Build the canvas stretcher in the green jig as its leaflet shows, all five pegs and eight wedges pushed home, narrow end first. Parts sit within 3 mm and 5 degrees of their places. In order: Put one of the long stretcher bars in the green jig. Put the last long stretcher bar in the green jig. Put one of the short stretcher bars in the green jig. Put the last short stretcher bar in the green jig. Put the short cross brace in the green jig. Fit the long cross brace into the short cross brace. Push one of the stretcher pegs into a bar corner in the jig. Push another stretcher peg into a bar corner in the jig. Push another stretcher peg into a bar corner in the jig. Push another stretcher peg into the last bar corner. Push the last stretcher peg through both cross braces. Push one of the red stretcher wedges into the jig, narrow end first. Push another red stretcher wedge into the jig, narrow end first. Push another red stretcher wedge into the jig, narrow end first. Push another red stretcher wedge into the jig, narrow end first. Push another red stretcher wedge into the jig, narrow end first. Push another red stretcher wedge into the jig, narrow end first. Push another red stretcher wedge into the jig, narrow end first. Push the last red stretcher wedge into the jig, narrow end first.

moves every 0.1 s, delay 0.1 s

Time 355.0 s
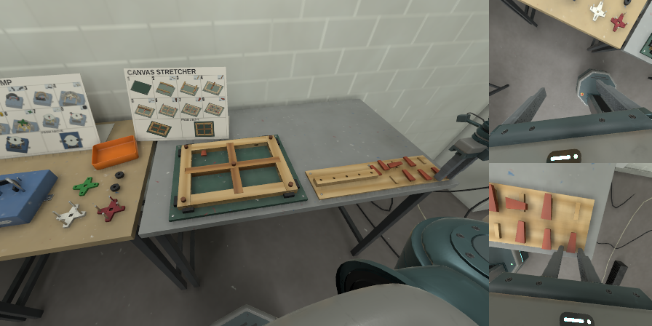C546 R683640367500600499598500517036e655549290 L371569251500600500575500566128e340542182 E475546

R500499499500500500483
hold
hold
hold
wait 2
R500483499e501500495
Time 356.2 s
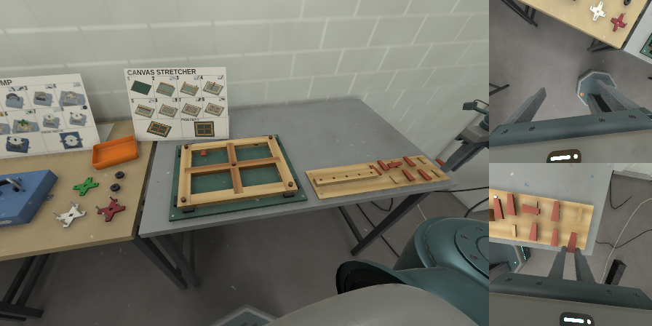C546 R678629368500600499598500517022e656548288 L371569251500600500575500566128e340542183 E475546

R436496511496500500500
R432499511496499500500
R431499511496499500500
R431499510496499500500
R431499510496500500500
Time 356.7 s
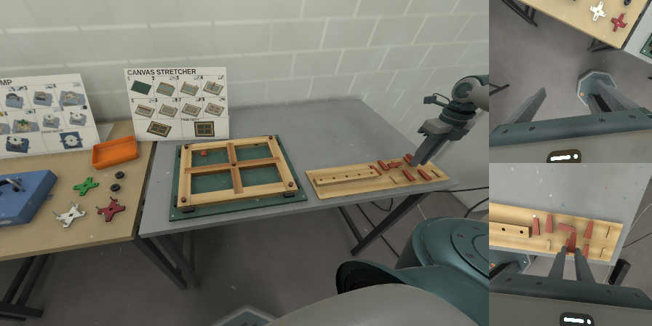C546 R651627373502600494598499518022e654548292 L371569251500600500575500566128e340542182 E475546

R431499511496500500500
R431499511496500500500
R431499511495500500500
R431499511495500500500
R431499511496499500500
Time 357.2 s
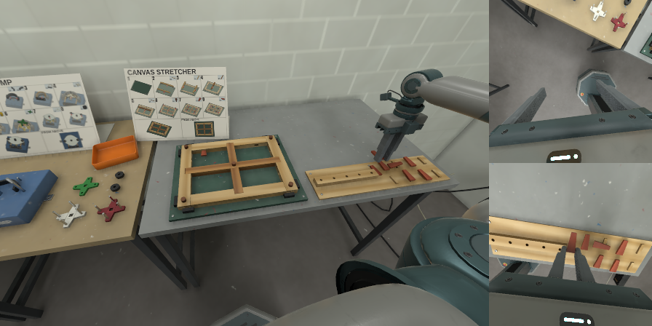C546 R621627378502599488598500518022e650551305 L371569251500600500575500566128e340542182 E475546

R432499511496499500500
R432498511496499500500
R432498511496500500500e469511545
R431498511496500500500e464508547
R431498511496500500500
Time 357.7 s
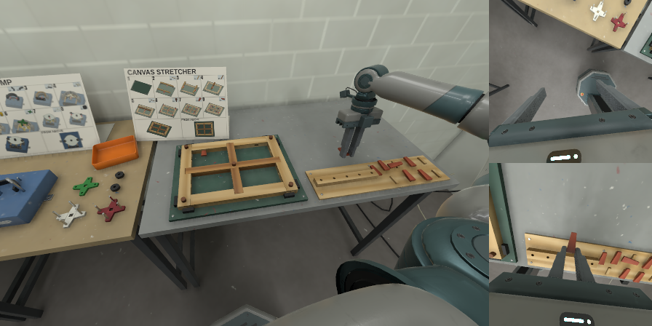C546 R592627383503598481598500519022e639557323 L371569250500600500575500566128e340542182 E475546

R431499511496500500500
R432499511496500500500
R432499511497499500500
R432498511496499500500
R431499511496500500500
